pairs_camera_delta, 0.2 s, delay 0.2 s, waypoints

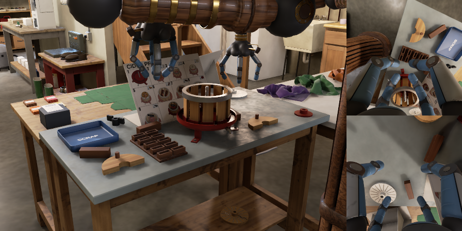R 327 -194 1771, 1 94 34, -99 -4 16, 131, tips 0 -82 179, 70 0 179, 0 69 179, -71 0 179. L -58 -141 1165, 1 94 35, -99 6 -15, 41, tips 0 30 179, 30 0 179, 0 -30 179, -30 0 178. Camera 605, -1 -94 -35

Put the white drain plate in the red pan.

R: position x=+11 y=-1 z=+117 rotation rx=+0.9 ry=+13.4 rz=+4.8 grip=-32 thumb thumb_x=+0 thumb_y=+17 thumb_z=+0 index index_x=-19 index_y=+0 index_z=+0 middle middle_x=+0 middle_y=-19 middle_z=+0 ring ring_x=+19 ring_y=+0 ring_z=+0 | L: position x=-1 y=+0 z=+0 rotation rx=-0.1 ry=-0.3 rz=-0.3 grip=-1 thumb thumb_x=+0 thumb_y=+0 thumb_z=-1 index index_x=+0 index_y=+0 index_z=-1 middle middle_x=+0 middle_y=+0 middle_z=-1 ring ring_x=+0 ring_y=+0 ring_z=-1
